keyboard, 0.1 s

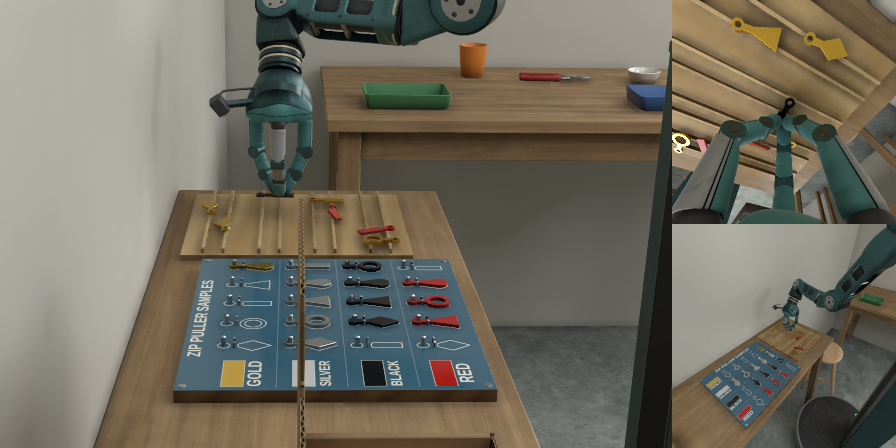R -72 446 1469, 0 100 0, 1 0 100, 1, tips 0 -12 153, 6 3 154, -6 3 154. Base. Camera 1302, 1 33 95, 100 -2 0

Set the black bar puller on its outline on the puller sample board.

> d6 r2 s20 x1
